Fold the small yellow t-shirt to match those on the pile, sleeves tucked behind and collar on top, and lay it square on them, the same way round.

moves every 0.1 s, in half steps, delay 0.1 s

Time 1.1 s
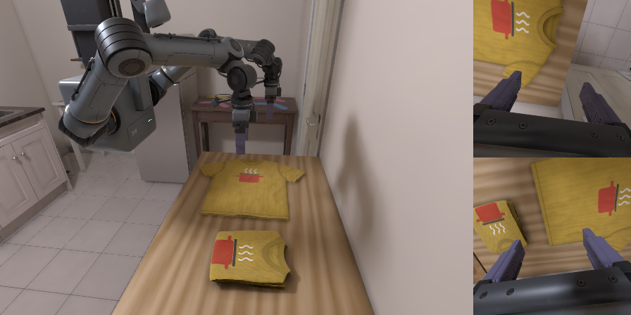C529 R503590434500600500513500599094e439511394 L536595528500600500513500599094e468519560

hold
R503506499500496500500 L500506500500504500500
R505516498500488500497 L501514498500512500497
R508524497500482500500 L500522496500518500500
R511528496500480500500 L500526496500520500500
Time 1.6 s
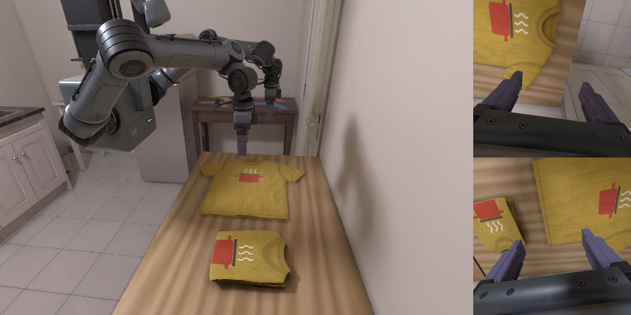C529 R503592433500600500507500600091e439512394 L536597528500600500519500598091e468519560

R511530494500478500500 L502528496500524500500
R513532495500474500495 L502530496500526500495
R513536495500472500500 L500532496500528500500
R514540493500470500500 L500534496500528500500
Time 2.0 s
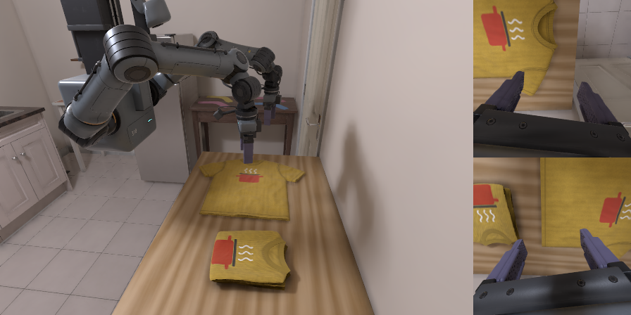C529 R506599433500600500488500599086e442515394 L536603527500600500537500593086e469521561

R517540492500468500500 L503538495500530500500
R517542492500468500495 L501540494500532500495e514526509
R519544493501466498500e519524498 L501542494500534500500e516530509
R518546495501464498497e520534494 L503542495500536500497e513526506
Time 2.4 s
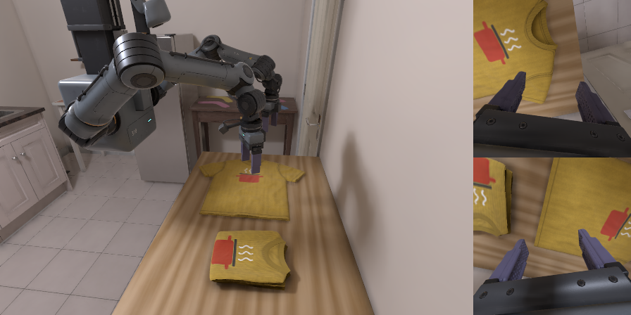C529 R510608431500600500465500594081e445518395 L537612525500600500558500582081e472525561

R519548493500464500500e521534497 L502544492500538500500e512524503
R519548491500464500497e522532501 L501544494500536500497e514528504
R519548493500464500500e521538498 L501544494500536500500e514530504
R519550493500464500497e521542497 L501544494500538500497e514534504
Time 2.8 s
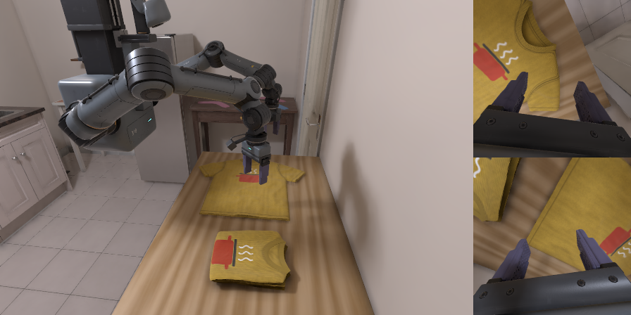C529 R514619429500600500440500580075e450525394 L537621524500600500578500562075e475531562

R518550491500464500500e519538498 L501544494500536500500e512532503
R519548491499464497500e518538499 L503544493498536499500e511528501
R519546493499464497500e516534503 L503544495498536499500e510524498
R516544494500466500495e515532505 L500542496500534500495e508524497
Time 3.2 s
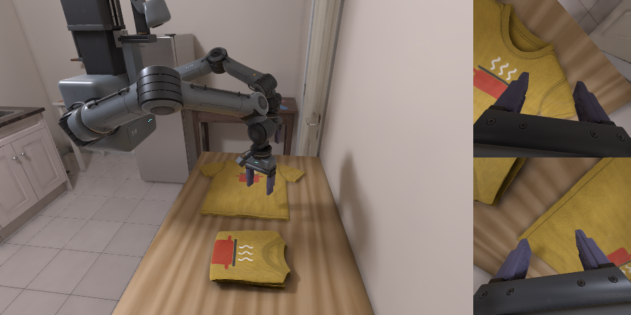C529 R518630428500600500420500561072e455534394 L537631522500600500593500538072e477538562

R516542494500466500500e515534505 L501540494501532498500e510528498
R517542492500468500500e514538502 L503538495500532500500e510532498
R516540494500470500500e514532504 L502534496500530500500e508528497
R513536495500472500496e511528505 L501534494500528500496e506522496
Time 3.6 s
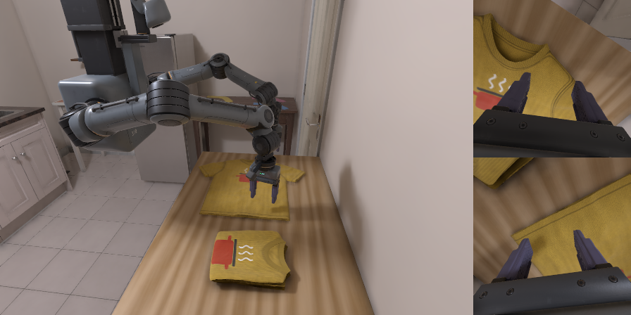C529 R522640426500600500407500536067e459544396 L538641521500600500599500511067e480545561

R513534495500476500500e508524506 L501530494500524500500e506520496
R513532495501478498500e508522506 L500528496500522500500
R511526496500480500500e506522505 L502524496500522500500
R508524497500482500500 L502522496500518500500
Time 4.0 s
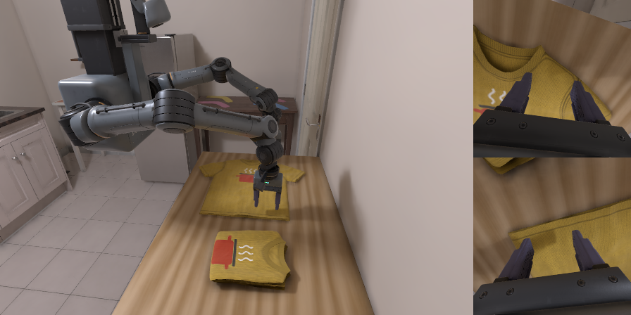C529 R524646425500600500402500521063e461548397 L538647520500600500600500495063e481549560

R506516496500486500500 L501516498500512500500
R503506499
hold
R500500500
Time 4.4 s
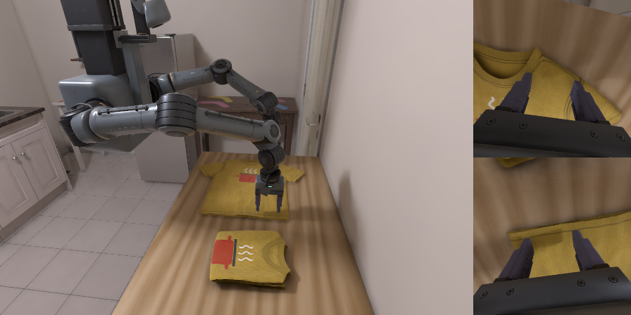C529 R525649425500600500401500513063e462550398 L538649520500600500599500487063e481550559

hold
R500504500 L500504500
R500510500 L500508500
R500514500 L500514500
R500518500 L500518500
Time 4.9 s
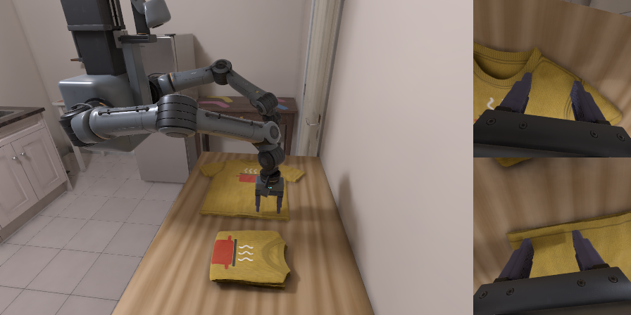C529 R525651425500600500401500513063e462551398 L538650520500600500599500487063e481551559

R500520500e501518494 L500520500
R499520497e502526492 L499520502
R501518498 L499518502e502518505
R500514500 L500516500e502520505
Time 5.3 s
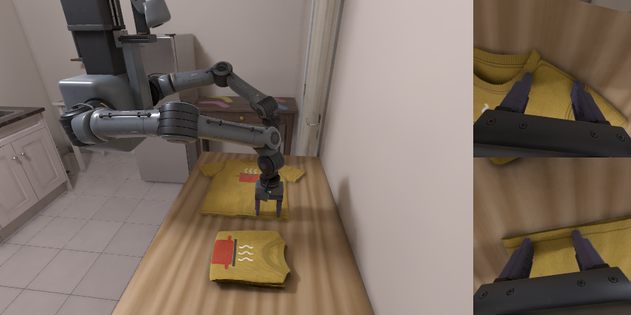C529 R525655424500600500401500513063e462555398 L538655520500600500599500487063e482553559

R500510500 L500510500e501514507
R500504500500500500497 L500504500500500500497
L499504502500500500509
hold
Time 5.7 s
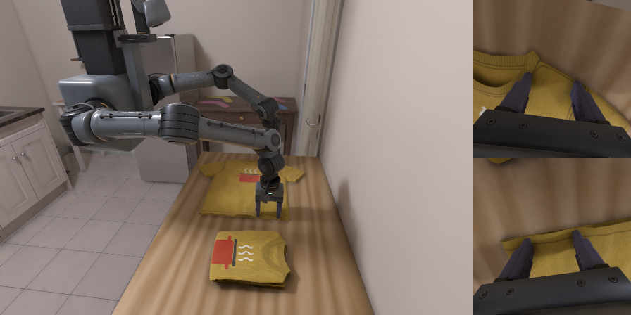C529 R526656424500600500401500513063e463556398 L538656520500600500599500487063e482556560

R497504501500500500496
hold
R498504499500500500503
hold
hold
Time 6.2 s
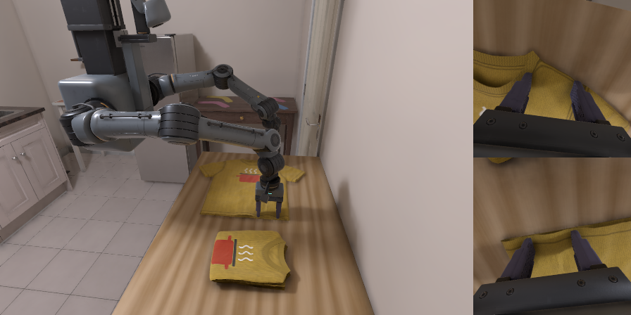C529 R526656424500600500401500513059e462556398 L538656520500600500599500487063e482556560

hold
hold
R497504501500500500490 L500504500501500498490
R497504501500500500490 L500504500501500498490
R497504501500500500490 L499504502500500500490
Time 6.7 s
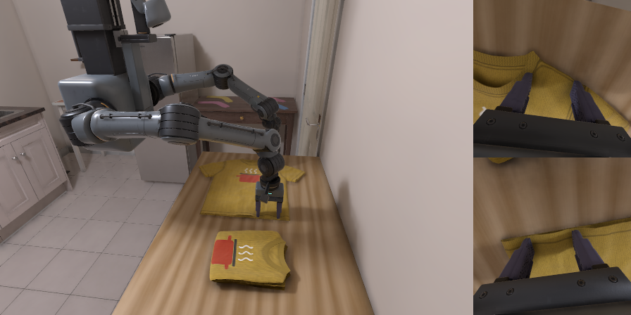C529 R526656424500600500401500513062e462556398 L538656520500600500599500487062e482556560

hold
R498504499500500500503
hold
R498504499500500500494 L498504499500500500494
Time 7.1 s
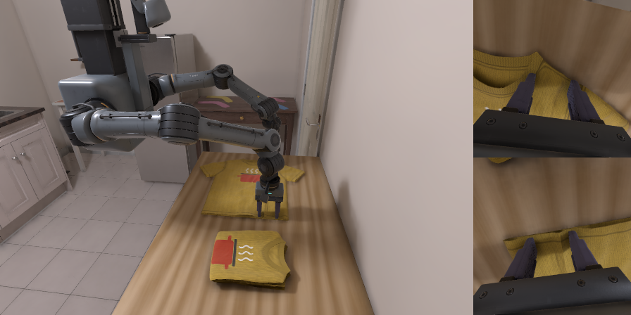C529 R526656424500600500401500513052e462556398 L538656520500600500599500487053e482556560

hold
R497504501500500500490
hold
R498504499500500500503
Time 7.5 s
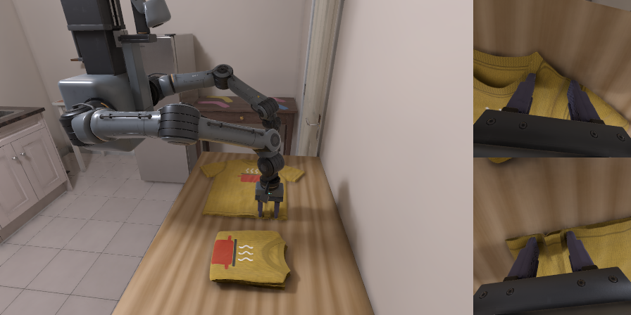C529 R526656425500600500401500513045e462556398 L538656520500600500599500487053e482556560

hold
R498504499500500500494 L497504501501500498492
hold
R498504499500500500490 L500504500500500500500
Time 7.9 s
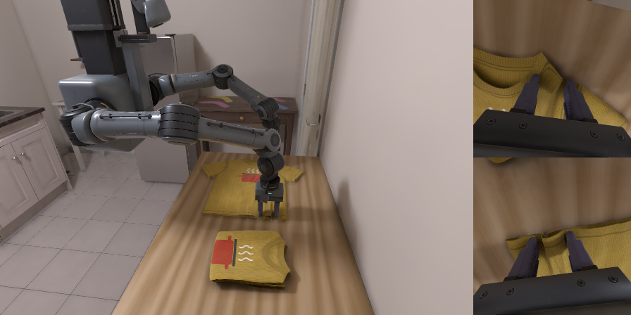C529 R526656424500600500401500513048e462556398 L538656520500600500599500487039e482556560

R497504501500500500490
R497504501500500500490
R498504499
R498504499500500500494 L497504501500500500493
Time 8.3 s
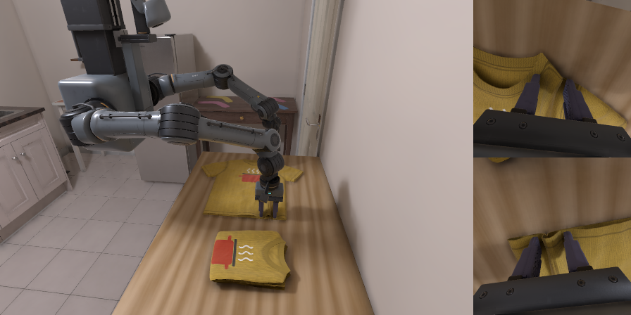C529 R526656425501600500401501513038e462556397 L538656520500600500599500487039e482556560

hold
hold
L499504502500500500504
hold
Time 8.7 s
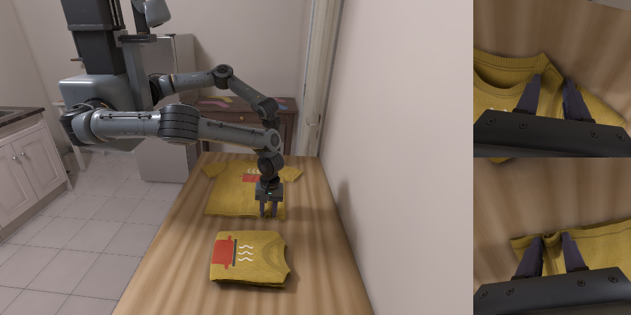C529 R526656425501600500401501513032e462556397 L538656520500600500599500487032e482556560

hold
R498504499500500500492 L498504499501500498493
hold
L497504501500500500492
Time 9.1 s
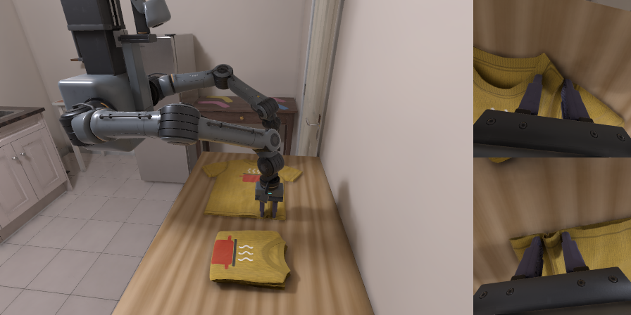C529 R526656425501600500401501513032e462556397 L538656520500600500599500487033e482556560

hold
hold
hold
R498504499499500502493 L500504500500500500493
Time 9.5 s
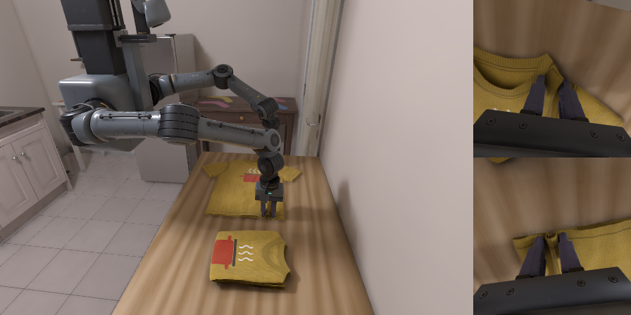C529 R526656425501600500401501513025e462556397 L538656520500600500599500487025e482556560

hold
hold
hold
R498504499500500500493 L498504499500500500493
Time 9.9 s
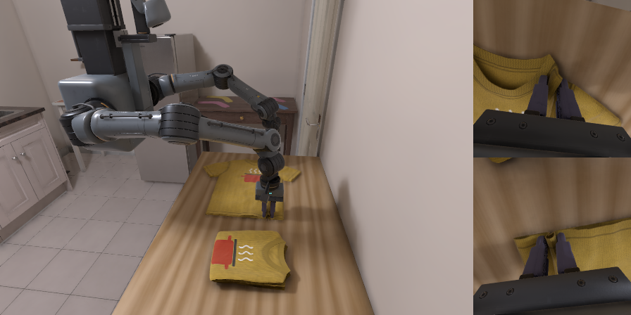C529 R526656425500600500401500513018e463557398 L538656520500600500599500487018e482556560

hold
hold
hold
R498504499500500500494 L497504501501500498494
R498504499500500500494 L497504501500500500494
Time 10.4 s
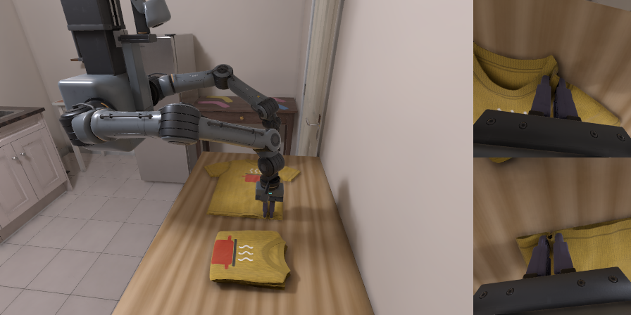C529 R526656425500600500401500513006e463557398 L538656520500600500599500487006e482556560

hold
L500504500502500501500
hold
R496506498500500500490 L497504501500500500490
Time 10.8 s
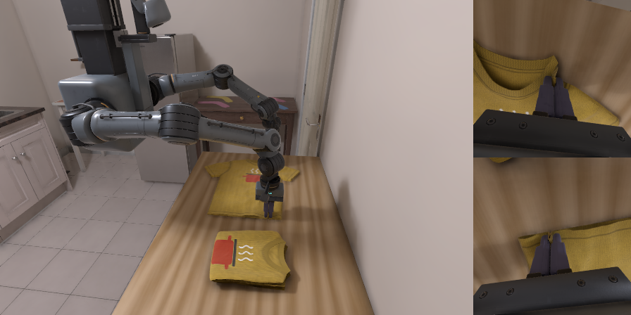C529 R526656424500600500401500513005e463556398 L538656520500600500599500487005e482556560

hold
R496504500
hold
hold
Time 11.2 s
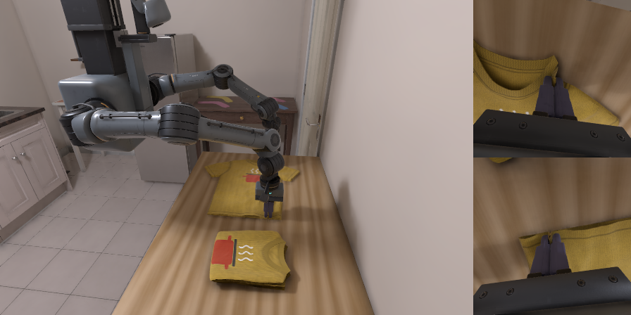C529 R526656425501600500401501513004e462556397 L538656520500600500599500487004e482556560

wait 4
R496494498 L497492501
R496480498 L499478502
R501470498 L502470501
R503466499 L503466499
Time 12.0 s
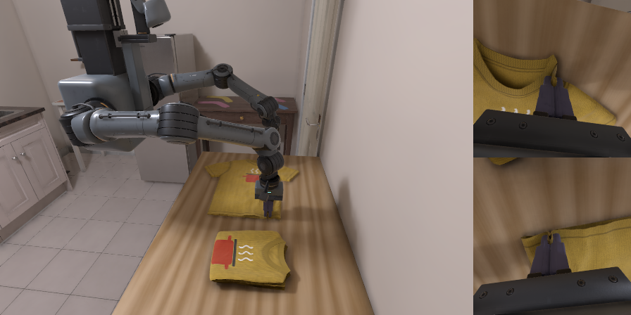C529 R525653424500600500401501513004e462554397 L538653520500600500599500487004e482554561

R503462499 L502462501
R503460499 L502458501
R503458499 L503458499
R504454500 L504454500
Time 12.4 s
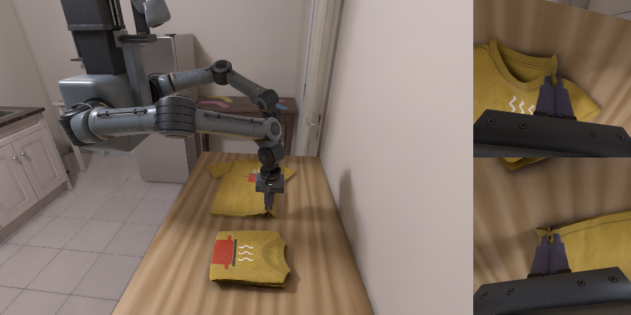C529 R526646424500600500401500513004e461551397 L538646520500600500599500487004e481551561

R504452500 L504452500
R505450498 L506450501e493468492
R508448497 L509450500501500498500
R512446499499500497500 L510446498
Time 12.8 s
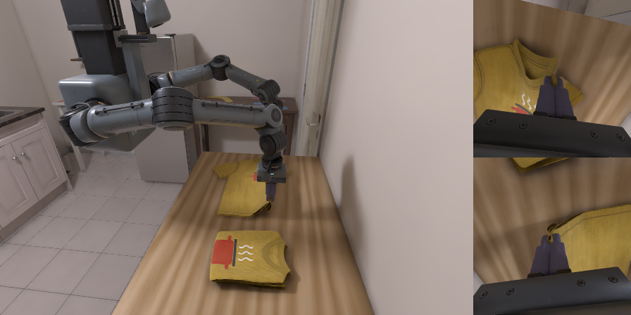C529 R527635424501600500401501513004e460545397 L539635520500600500599500487004e480545560

R516444499500500496500e491466509 L514444498500500496500
R517444497499500493500 L519444498499500493500
R519444498498500490500 L521444498498500490500
R523442497498500490500 L521442497499500488500
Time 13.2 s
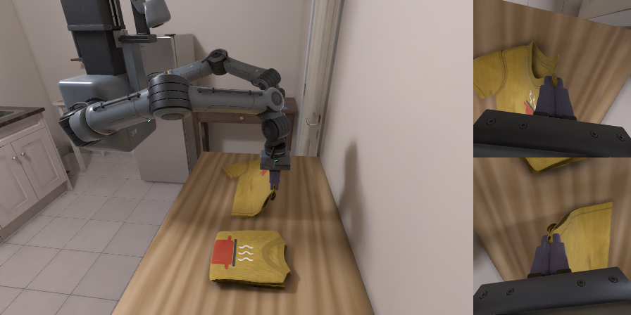C529 R530621423505600499401505513004e458537399 L543621520505600499599495487004e478537559

R526442497498500490500 L523442497499500488500
R526442497499500488500 L526442497499500488500
R526446497499500488500 L528444497499500488500
R528446496499500488500 L528446496499500488500
